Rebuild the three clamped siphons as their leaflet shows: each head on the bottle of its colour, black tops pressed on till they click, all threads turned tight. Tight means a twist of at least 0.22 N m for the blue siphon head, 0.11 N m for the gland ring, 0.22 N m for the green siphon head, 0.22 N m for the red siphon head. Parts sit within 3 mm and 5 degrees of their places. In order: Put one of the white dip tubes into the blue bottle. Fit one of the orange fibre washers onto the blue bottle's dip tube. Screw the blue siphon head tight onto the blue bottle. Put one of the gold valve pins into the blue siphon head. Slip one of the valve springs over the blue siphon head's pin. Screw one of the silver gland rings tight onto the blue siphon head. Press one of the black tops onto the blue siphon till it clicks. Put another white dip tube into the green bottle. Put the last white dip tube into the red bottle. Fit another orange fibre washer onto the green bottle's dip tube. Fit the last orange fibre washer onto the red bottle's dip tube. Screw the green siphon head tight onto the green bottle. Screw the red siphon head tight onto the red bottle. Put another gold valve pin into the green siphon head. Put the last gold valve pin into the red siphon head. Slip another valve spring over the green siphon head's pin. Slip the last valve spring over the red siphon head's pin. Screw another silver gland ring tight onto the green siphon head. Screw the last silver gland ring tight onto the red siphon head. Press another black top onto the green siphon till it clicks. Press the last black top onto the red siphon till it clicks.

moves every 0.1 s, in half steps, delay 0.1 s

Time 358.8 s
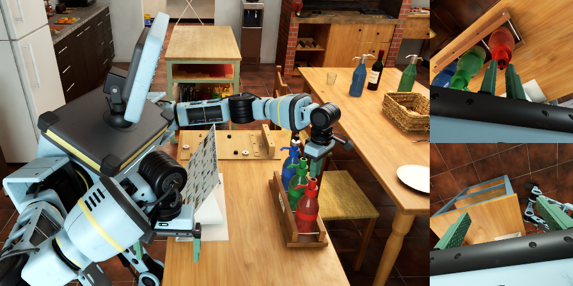C530 R477648382500600500400500502110e418627346 L584665492500600500431500427016e524626539

L487474585500488500500e497496586
L486474599500484500500e493496594
L484476603500482500500e484498597
L482482603500482502500e481500589
L484486603500482502500e475500584
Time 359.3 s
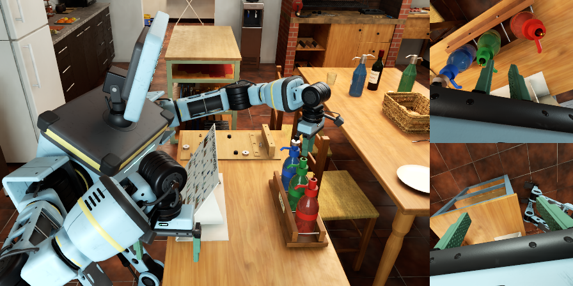C530 R477648382500600500400500502110e418627346 L581658514501600500441501420026e523625559

L484488605500482502500
L484488605500482500500
L484492605500482500500
L484496603500482502500
L484498605500482500500
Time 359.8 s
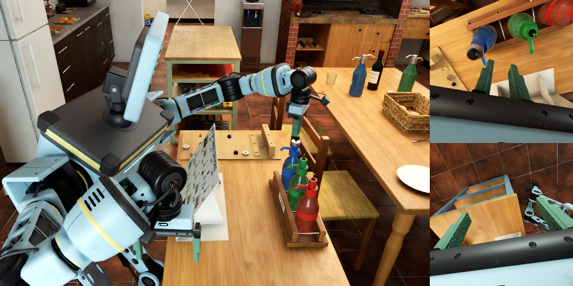C530 R477648382500600500400500502110e418627346 L575655545500600500457500410026e513627585

L484500605502482500500
L483502607502480500500e460504555
L484506605500482500500
L484510605500482500500
L484514603500482500500
